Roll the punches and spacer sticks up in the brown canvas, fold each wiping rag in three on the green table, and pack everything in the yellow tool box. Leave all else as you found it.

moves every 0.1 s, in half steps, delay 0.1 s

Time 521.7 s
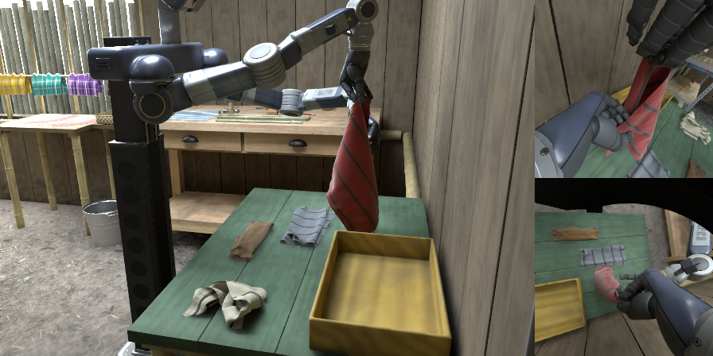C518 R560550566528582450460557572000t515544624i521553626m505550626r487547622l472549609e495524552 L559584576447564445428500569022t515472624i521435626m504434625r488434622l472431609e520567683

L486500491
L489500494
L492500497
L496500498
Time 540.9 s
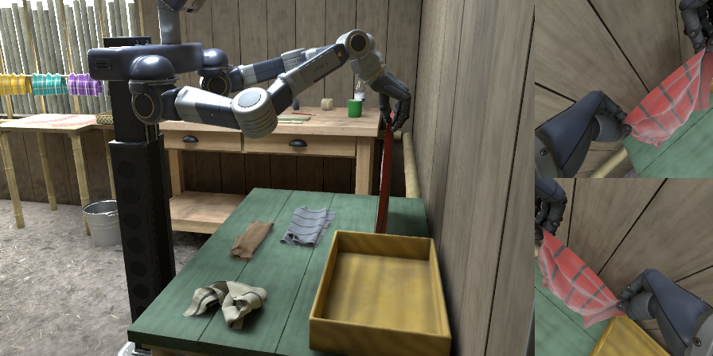C518 R578564551500600505600500494000t517544624i521554626m505548626r487547622l472549609e488548520 L592567603497600495411500546000t515460625i521447626m503450625r488453622l472451609e522530679

hold
hold
hold
R497500500 L497500500
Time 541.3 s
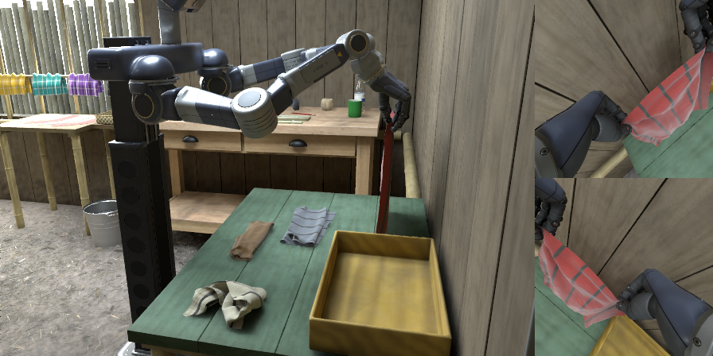C518 R578564551500600505600500494000t517544624i521554626m505548626r487547622l472549609e488548520 L592567603497600495411500546000t515460625i521447626m503450625r488453622l472451609e522530679

R497502500 L497502500
R494510500 L496510501
R491518502 L494518502
R489524502e495512491 L490526504
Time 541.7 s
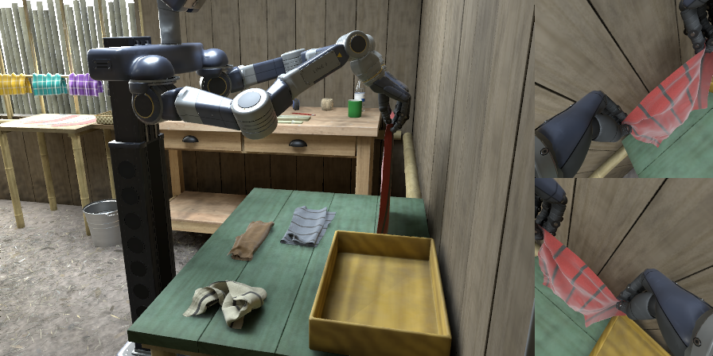C518 R578565551500600505600500494000t517544624i521554626m505548626r487547622l472549609e488549520 L592568603497600495411500546000t515460625i521447626m503450625r488453622l472451609e522531679

R486526502 L487530503e501510507
R481526503 L484528506e498508513
R476524505 L478526506e496510517
R471522507 L474524507e498512515
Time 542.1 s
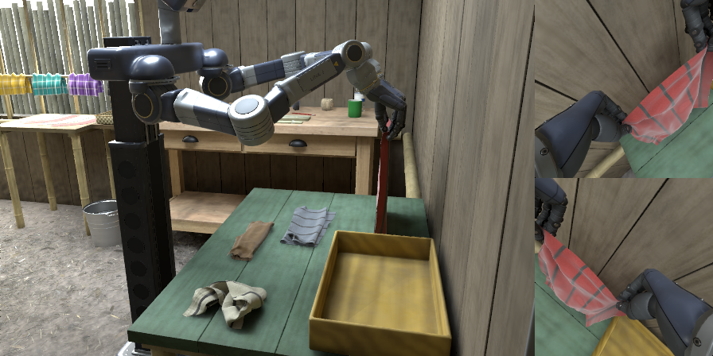C518 R575571552500600505600500494000t517544624i521554626m505548626r487547622l472549609e485554516 L590575604497600495411500546000t515460625i521447626m503450625r488453622l472451609e522533683

R471522507 L471522507e496510517
R471520507 L471522507e493508519
R470520508 L471520507
R471520507 L470520508
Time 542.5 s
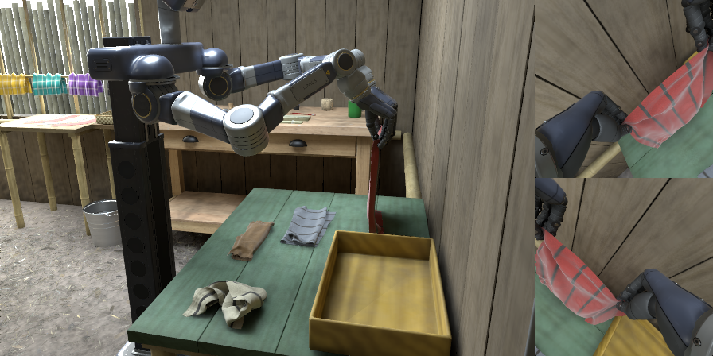C518 R570576553501600505600500494000t517544624i521554626m505548626r487547622l472549609e483557513 L585580605498600495411500546000t515460625i521447626m503450625r488453622l472451609e520534687

R471520507 L470520508
R471518507 L470520508
R470520508 L470520508
R471520509 L470520508
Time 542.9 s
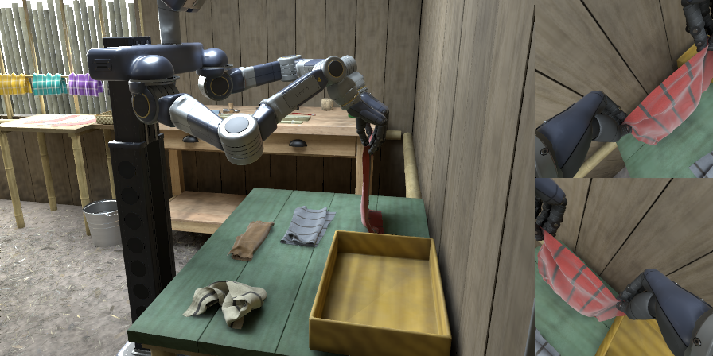C518 R563581555501600505600500494000t517544624i521554626m505548626r487547622l472549609e479563510 L578585607498600495411500546000t515460625i521447626m503450625r488453622l472451609e518536692

R473522508 L471522507e493504514
R473520508 L471522507
R471522507 L471520507
R473520505 L471522509
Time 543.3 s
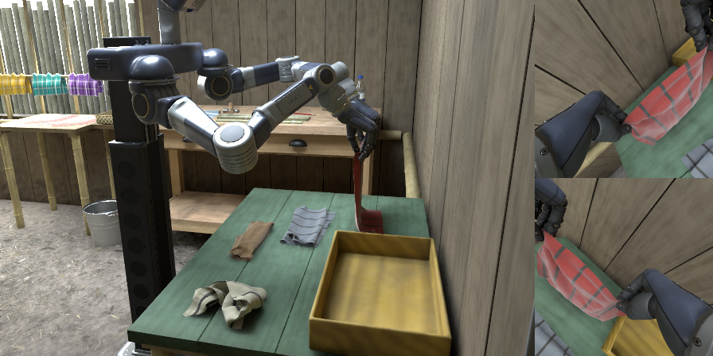C518 R558585557500600505600500494000t517544624i521554626m505548626r487547622l472549609e476566509 L573589608497600495411500546000t515460625i521447626m503450625r488453622l472451609e517537695

R473520505 L473520508
R476518505 L476518505
R481514506 L480514504
R489508502 L487508503
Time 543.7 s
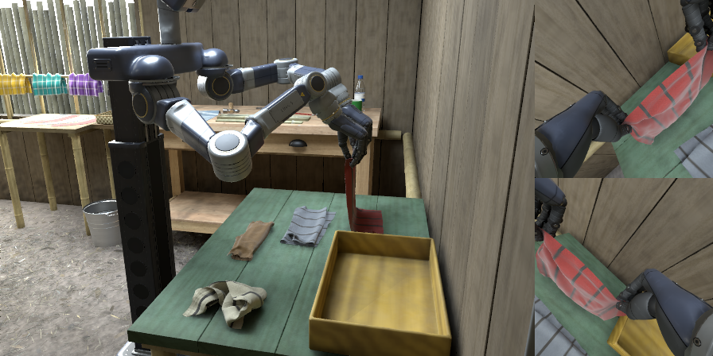C518 R552590558501600505600500494000t517544624i521554626m505548626r487547622l472549609e473571508 L567594610497600495411500546000t515460625i521447626m503450625r488453622l472451609e515539699

R493504501 L493504501
hold
hold
hold
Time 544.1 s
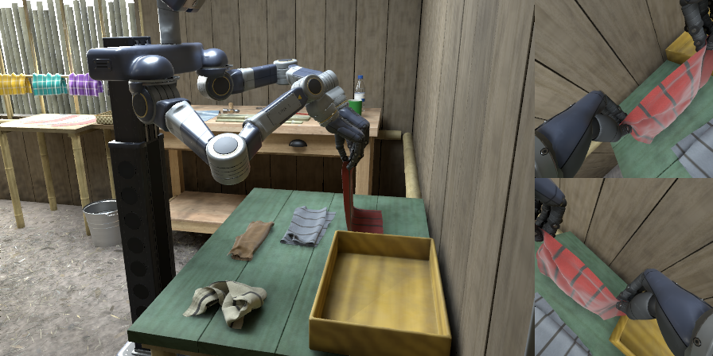C518 R551591559500600505600500494000t517544624i521554626m505548626r487547622l472549609e472572508 L566595610497600495411500546000t515460625i521447626m503450625r488453622l472451609e515540699

hold
hold
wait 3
R502502499 L500500500
R507508496 L504506499
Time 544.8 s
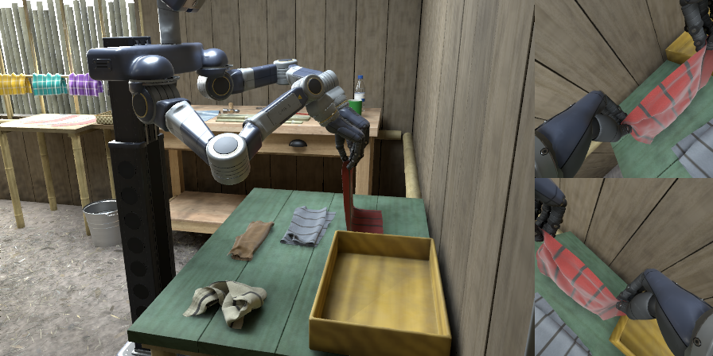C518 R551591559500600505600500494000t517544624i521554626m505548626r487547622l472549609e473572508 L566595610497600495411500546000t515460625i521447626m503450625r488453622l472451609e515540699

R513514497 L510514496e508506488
R517518496 L514520495e508506488
R522522494e504502505 L519524494
R523526493e504502505 L519524494
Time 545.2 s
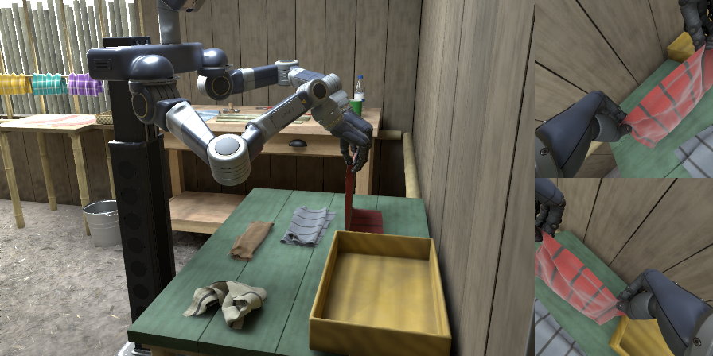C518 R555595558500600505600500494000t517544624i521554626m505548626r487547622l472549609e473572508 L569599609497600495411500546000t515460625i521447626m503450625r488453622l472451609e516541697

R523524493 L519524494
R522524494 L519524494
R522524494 L519524494
R522524494 L520524493
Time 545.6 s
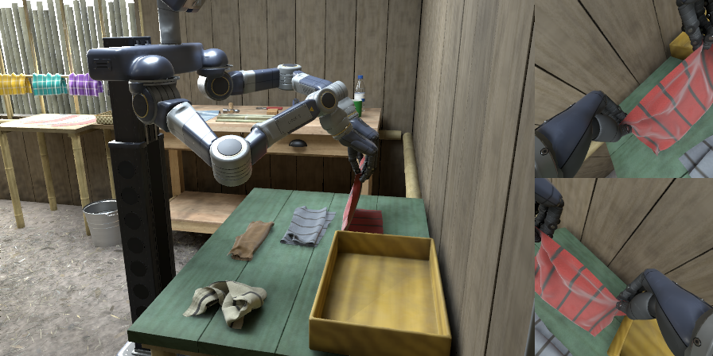C518 R561600556500600505600500494000t517544624i521554626m505548626r487547622l472549609e474573510 L574605608497600495411500546000t515460625i521447626m503450625r488453622l472451609e518544695

R523524493 L520524493
R523524493 L520524496
R522526494 L519526494
R522526494 L519526494
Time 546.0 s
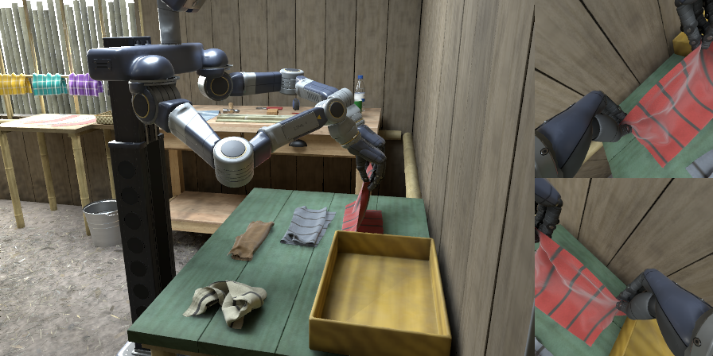C518 R567607555500600505600500494000t517544624i521554626m505548626r487547622l472549609e475575513 L579611606497600495411500546000t515460625i521447626m503450625r488453622l472451609e520549690

R520526493 L517524496
R520524493 L517524496e509510479
R522524494 L519524494
R522524494 L519524494
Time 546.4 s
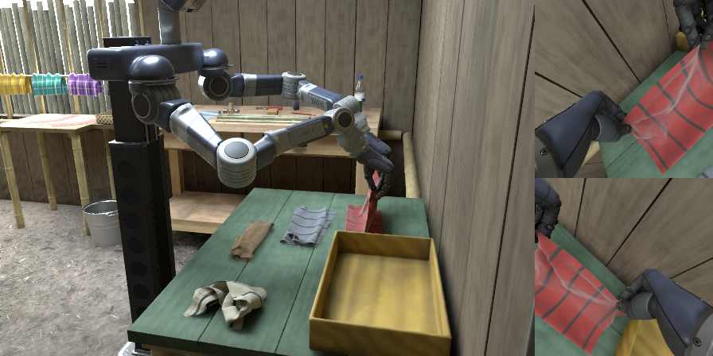C518 R572613553500600505600500494000t517544624i521554626m505548626r487547622l472549609e477576515 L584617605497600495411500546000t515460625i521447626m503450625r488453622l472451609e521552687

R520524493 L517524496
R517522496 L516520497
R513516497 L512516495
R506508498 L506508498
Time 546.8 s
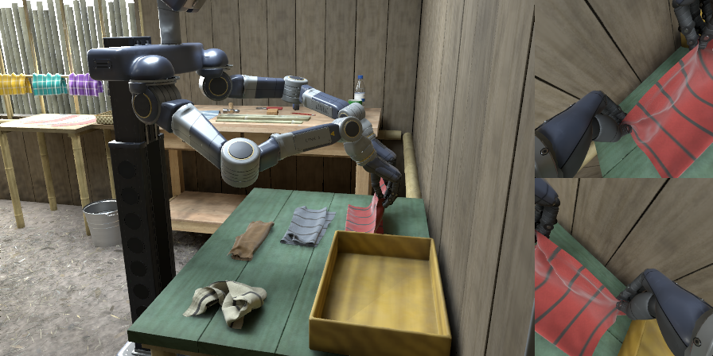C518 R576617552500600505600500494000t517544624i521554626m505548626r487547622l472549609e478577517 L587621604497600495411500546000t515460625i521447626m503450625r488453622l472451609e522555684

R502504499 L500502500
hold
hold
hold
hold
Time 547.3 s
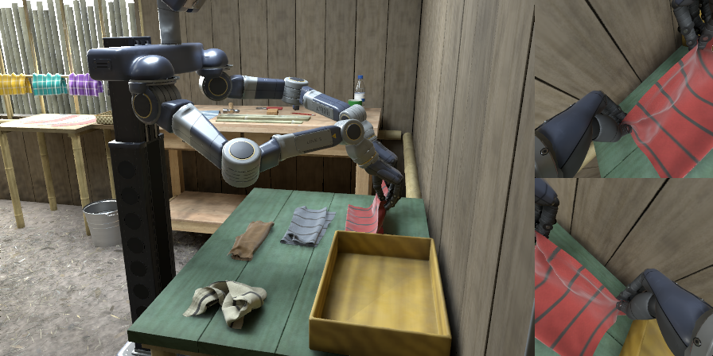C518 R577618552500600505600500494000t517544624i521554626m505548626r487547622l472549609e479577518 L588622604497600495411500546000t515460625i521447626m503450625r488453622l472451609e522556683

R496500501e502494499 L497500500
R490506501499500496500 L493504501499500496500
R484512503499500493500 L489508502498500494500
R480518504501502492500 L484514503496500493500
R477522504499502490500 L481516506496500493500
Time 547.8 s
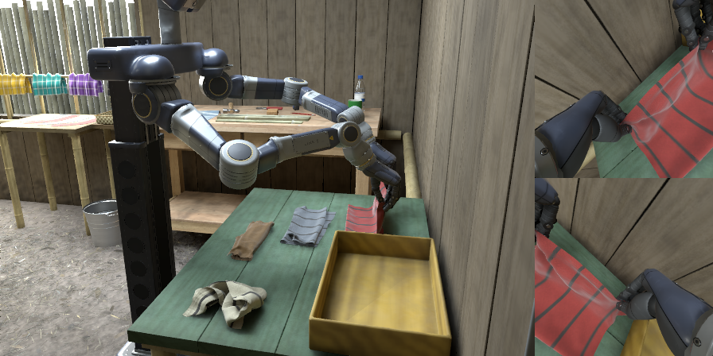C518 R575620552503600505600497494000t517543624i521554626m505548625r487547622l472549609e477578517 L587623604500600494411502546000t515460625i521447626m503450625r488453622l472451609e521557685

R476524505499500490500 L481518506495500491500
R476522505499500490500 L480520507495498491500e490514516
R476522505499500490500 L478522506495498491500
R476524505501500489500 L480518504495500488500
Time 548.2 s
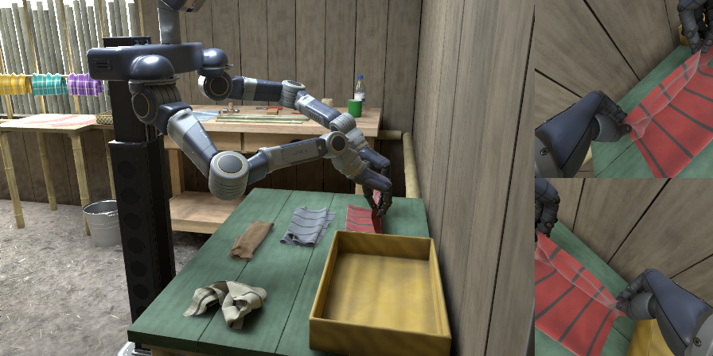C518 R571625553510599504599490493000t516543624i521553626m505548625r487547622l472549609e470585515 L584628606506599491412509546000t515460625i521447626m503450625r488453622l472451609e519560689

R476524505501500489500 L477520504495500488500
R476522505499502490500 L478520506494500490500
R476522505499502490500 L478520506495500491500
R476524505499500490500 L478518506495500491500e478538514
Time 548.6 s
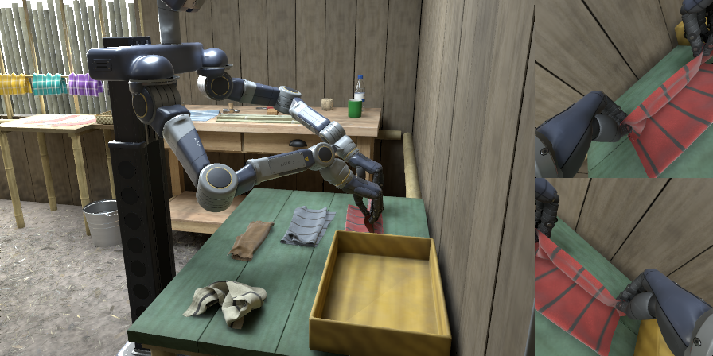C518 R566631555519598504598481492000t516543624i521553626m505548625r487547622l472549609e461594515 L579633607515598486413519545000t515460625i521447626m503451625r488453622l472451609e513569695

R474524504498500489500e464528502 L478518506494498490500e475542514
R476522505499500487500e464528505 L480518504495498488500
R476522505501500489500 L479518503495500488500
R476524505499502490500 L480518504494500490500
